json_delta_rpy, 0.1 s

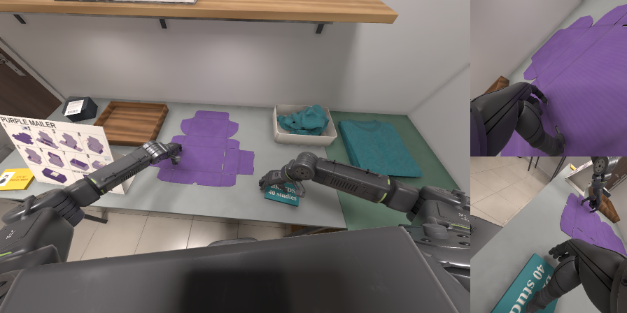R 339 -189 40, -12 -18 -98, 34 91 -21, 81, tips 13 -10 103, 18 89 104, 3 90 105, -11 90 102, -24 88 86. L 562 229 9, -1 0 -100, -98 18 1, 42, tips 13 -2 99, 13 -77 99, 5 -37 62, -8 -34 55, -18 -33 50. Base. Head -6 57. Camera 121 -7 662, 54 -5 -84, -10 -100 0

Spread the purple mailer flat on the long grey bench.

{"right": {"position": {"x": -1.3, "y": -3.6, "z": -1.7}}, "left": {"position": {"x": 0.1, "y": -0.4, "z": -0.1}, "grip": 0.51}}
